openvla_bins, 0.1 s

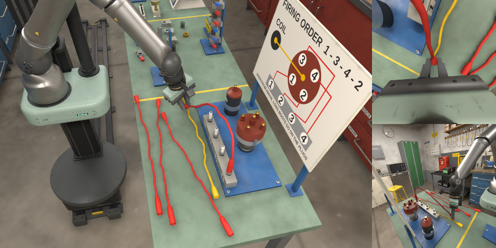R -3 -72 1113, 23 55 81, -73 64 -23, 16. Base. Camera 832, 1 -66 -76

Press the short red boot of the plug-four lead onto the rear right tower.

135 123 114 118 131 122 0 128 128 128
